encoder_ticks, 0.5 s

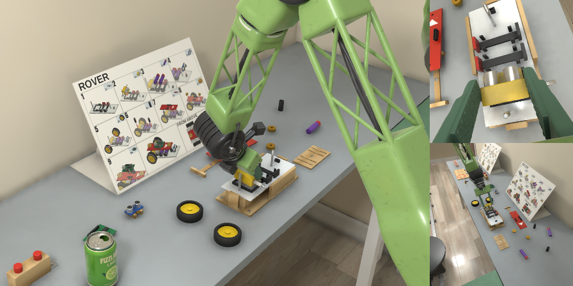R joints -12 35 126 97 -39 157, 744 -9 887, 30 -57 -76, -92 -38 -8, 53. Torso joints 570. Base. Camera -354 759 1794, 73 -44 -53, -49 -87 4
1912,2442,3486,3154,1609,3838,53,570,0,0,2048

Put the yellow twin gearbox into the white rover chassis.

1913,2444,3483,3174,1606,3810,44,570,0,0,2048
